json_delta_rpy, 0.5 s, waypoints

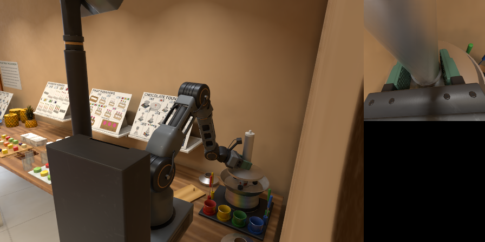R 546 -223 235, 47 -81 -34, -86 -50 0, 51. Base. Camera -481 -359 727, 86 42 -28, 44 -90 4

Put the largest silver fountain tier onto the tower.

{"arm": {"position": {"x": 0.1, "y": 0.0, "z": -8.4}, "grip": 0.43}, "base": {"forward": -0.2, "left": 0.0, "turn_left": 0.0}}
